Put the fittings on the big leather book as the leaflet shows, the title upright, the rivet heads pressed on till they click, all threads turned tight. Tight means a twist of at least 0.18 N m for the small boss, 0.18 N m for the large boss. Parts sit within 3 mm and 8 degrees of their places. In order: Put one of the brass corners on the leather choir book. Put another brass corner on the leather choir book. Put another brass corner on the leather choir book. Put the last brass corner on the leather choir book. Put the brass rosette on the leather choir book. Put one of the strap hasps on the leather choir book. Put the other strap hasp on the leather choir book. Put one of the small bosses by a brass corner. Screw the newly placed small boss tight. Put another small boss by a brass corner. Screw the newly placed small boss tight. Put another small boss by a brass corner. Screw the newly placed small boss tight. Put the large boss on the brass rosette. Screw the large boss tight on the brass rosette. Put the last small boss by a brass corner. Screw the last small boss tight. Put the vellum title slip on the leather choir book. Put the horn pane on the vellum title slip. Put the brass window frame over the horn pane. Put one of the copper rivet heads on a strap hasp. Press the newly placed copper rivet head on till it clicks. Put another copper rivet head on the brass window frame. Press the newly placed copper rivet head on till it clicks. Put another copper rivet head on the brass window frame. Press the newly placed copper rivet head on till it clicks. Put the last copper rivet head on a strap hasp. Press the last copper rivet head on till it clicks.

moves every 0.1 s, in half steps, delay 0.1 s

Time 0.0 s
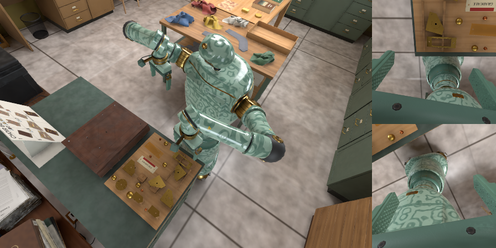C557 R484667418501600501434500575110e445635474 L516676333501600500434500575110e585635317

hold
R502496502 L502496500
R502488502e504486504 L502488502e503482506
R502478502e507472507 L502476502e507466511
R504466502e511462509 L502464502e507456513
R504458502e513456510 L502458502e506452515
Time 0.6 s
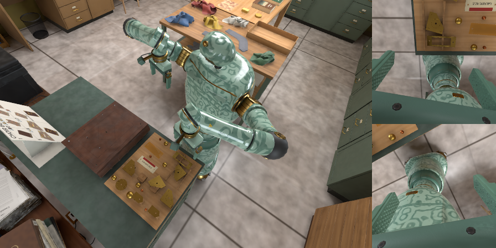C557 R484663418501600501434500575110e446632475 L516672333501600500434500575110e585631318

R502450500e515450510 L502450502e506448517
R500452500e513452510 L502450500e506450515
R500458502e509456507 L502458500e505454511
R502458502e509456507 L500458502500500502500e503454510
R500458500e509456507 L500460502e503456508
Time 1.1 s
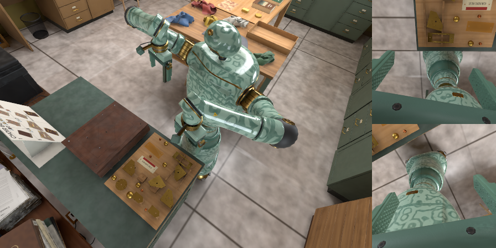C557 R484651419501600501434500575110e449620478 L516660333501600500434500575110e586618322

R500460500e509456507 L502460500e503456508
R500458500e509456507 L500458500e501454510
R502458500e507458505 L500458500e499456508
R502458500e507456505 L500458500e501456508
R500460500e507456507 L500460500e501458508
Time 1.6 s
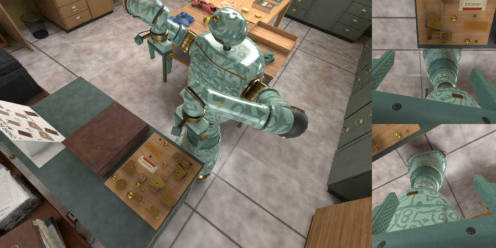C557 R484640418501600501434500575110e451608479 L516648333500600500434500575110e587606325

R500458500e507458507 L502460500e499458508
R500460500e505460505 L500460500e499460506
R500460500e505458505 L500458500e499458506
R500460500e505456505 L500458500e499456506
R500458502e505456505 L500460502e499456506
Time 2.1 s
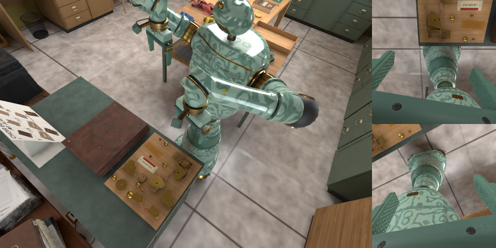C557 R484629418501600501434500575110e453596480 L516637333500600500434500575110e587594326

R500458502e505456505 L500458502e499456506
R500458500e505456505 L502458500e499456506
R500458498e506456503 L502458500e499456506
R500460500e504458502 L500462500e499458506
R500462500e504458502 L500462500e498458504
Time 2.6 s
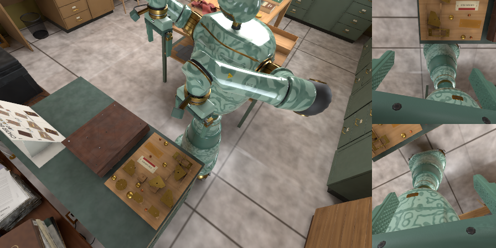C557 R484618418501600501434500575110e455584481 L516626333500600500434500575110e588582328

R500466500e502460502 L500466500e500460502
R502474500e500468502 L500474500e498468500
R502486500e500482502 L500486500e498480500
R500494500 L500494500500500500500
hold
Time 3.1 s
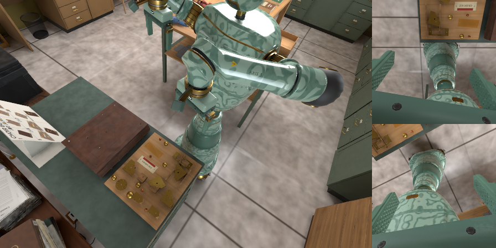C557 R484611418501600501434500575110e455575482 L516620333500600500434500575110e588573328

hold
hold
hold
B500499503
B500498509
B501497518
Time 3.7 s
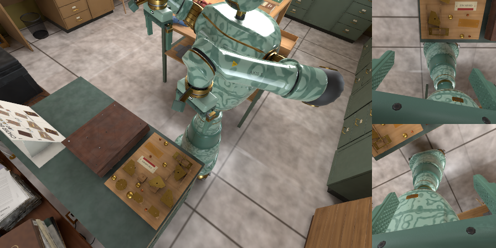C557 R484611418501600501433500575110e455575482 L517620333500600500433500575110e588573329

B501496526
B502494533
B502493541
B502492548
B503491555
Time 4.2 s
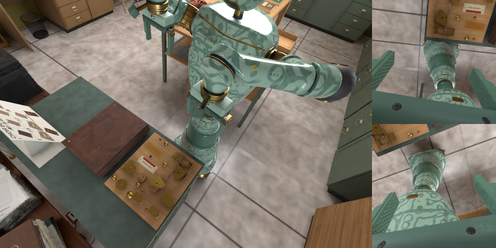C557 R485611411501600501426500567110e449575471 L526620329500600500426500567110e598573333

B503490561
B503489566
B504488571
B504487575
B504486578
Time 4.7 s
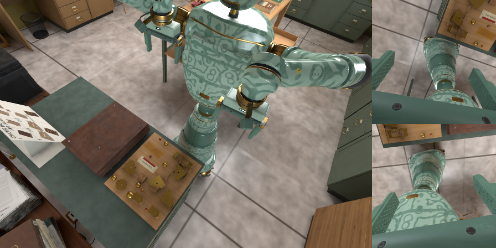C557 R490611393500600501411500546110e441575446 L551620325500600500411500546110e617573346

B504486581
B504486583
B505486584
B505486583
B504486583
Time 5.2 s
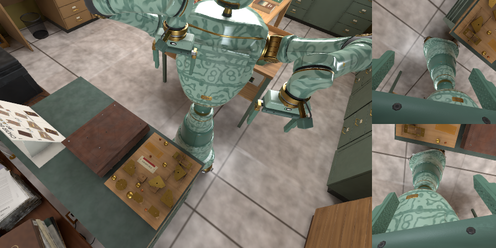C557 R502611376500600501401500517110e439575411 L581620330500600500401500517110e637573369

B504486582
B504486579
B504487576
B504488573
B504488568
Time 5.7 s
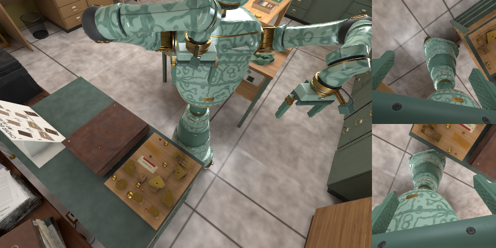C557 R517611363500600501401500487110e447575378 L606620342500600500401500487110e649573397

B503489562
B502490557
B502491551
B502493544
B502494536
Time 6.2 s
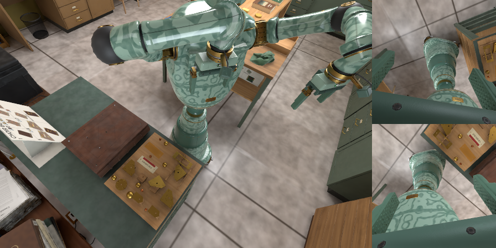C557 R531611357500600501406500466110e460575355 L622620356500600500406500466110e652573419

B502495528
B501496521
B500498513
hold
hold
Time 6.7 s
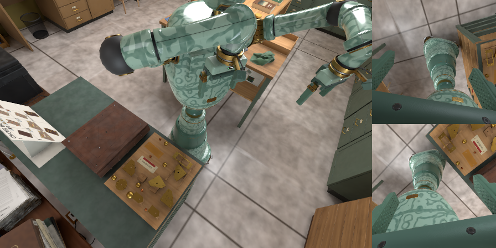C557 R536611355500600501409500458110e467575347 L627620362500600500409500458110e652573429

hold
hold
hold
hold
hold
hold
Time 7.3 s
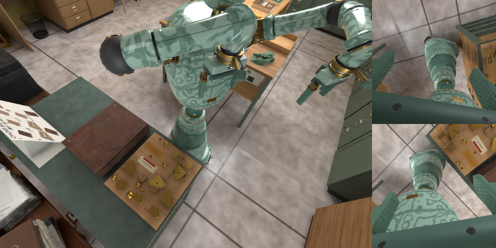C557 R537611355500600501409500458110e467575347 L628620362500600500409500458110e652573429

R500500500500502500500
R502500498498506500500
R504500498496510498500
R506498499494512497500
R508498497492516497500
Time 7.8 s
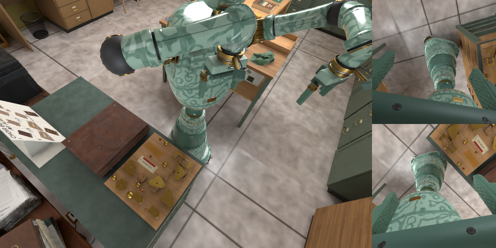C557 R537611355501600499407500463110e467575347 L628620362500600500409500458110e652573429

R511500495492520497500
R513500495493524495500
R515498494491528493500
R517498494489532493500
R519498494489534491500
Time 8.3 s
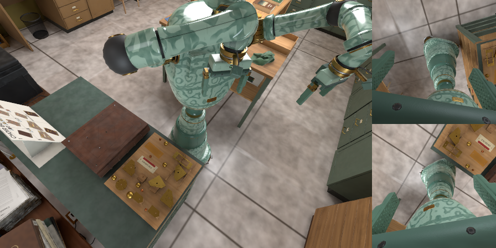C557 R541611353504600491401502484110e469574346 L628620362500600500409500458110e652573429

R521496492487536486500e513506493
R523494493488540484500
R525494491488542482500
R527492493488544479500
R531490496491546475500
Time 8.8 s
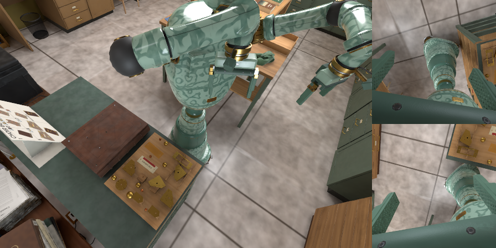C557 R546610351510597479402513517110e473575345 L628620362500600500409500458110e652573429

R541496507499542470500
R560520539522516468500e523538474
R571540579548482467500e522564464
R570536607568464466500e517586460
R562514622579462461500e515598461
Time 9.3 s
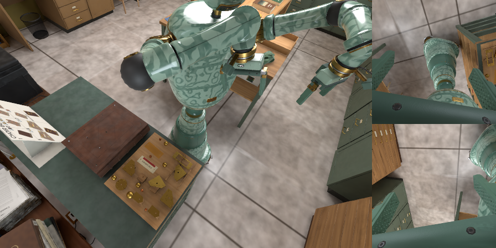C557 R562614362533594496414532539110e479582341 L628620362500600500409500458110e652573429

R552484623585466458500e514604467
R541450613594474455500e509610475
R532418592602484453500e500618482
R521392559608494454500e501622492
R510374515613502459500e498628502
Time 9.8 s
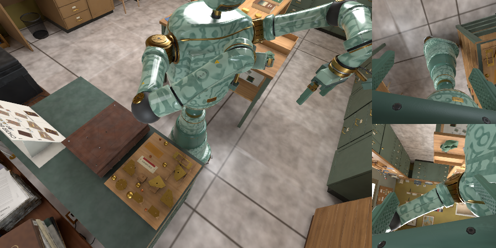C557 R573606389555554564416532545110e482609333 L628620362500600500409500458110e652573429

R502370466617510463500e493630511
R496378415620518470500e487628523
R489400366624524476500e482626534
R482438323627528484500e479624546
R478488292628530493500e475618556
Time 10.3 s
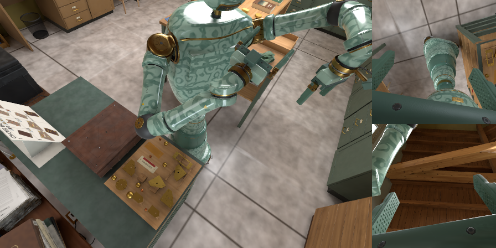C557 R573573370568452555431482570110e479640337 L628620362500600500409500458110e652573429

R471542277625532498500e473610563
R465598279624532506500
R457654296623530512500
R450698325621526518500e466586589
R441734364616522524500e465576595
